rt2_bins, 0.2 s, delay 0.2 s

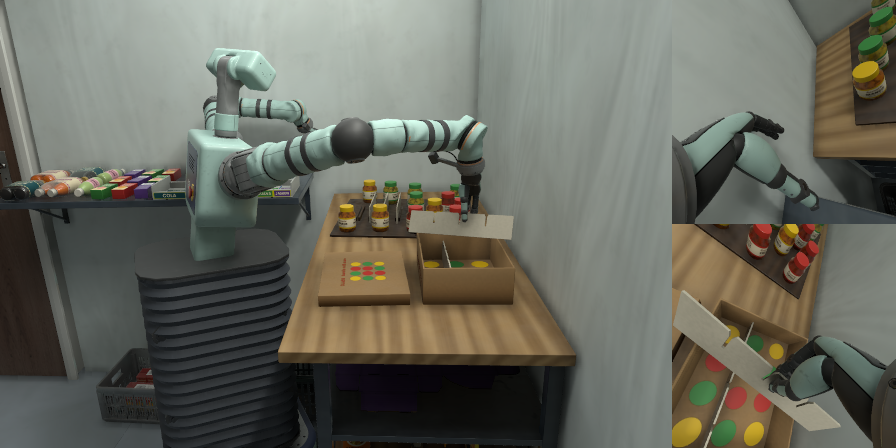R 540 -453 152, -31 -29 -91, 74 53 -42, 0, tips 13 31 105, 18 43 106, 4 44 105. L 475 434 172, 0 0 -100, -97 -25 0, 81, tips 13 10 103, 18 -89 104, 3 -90 105. Base. Camera -169 -1490 546, 32 89 -31, 93 -35 -4

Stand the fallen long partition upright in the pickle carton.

0 128 128 130 144 108 119 255 128 128 128 128 128 128 128 128 128 128 128 128 128 128 128 0 128 128 128 128 128 128 128 128 128 128 128 128
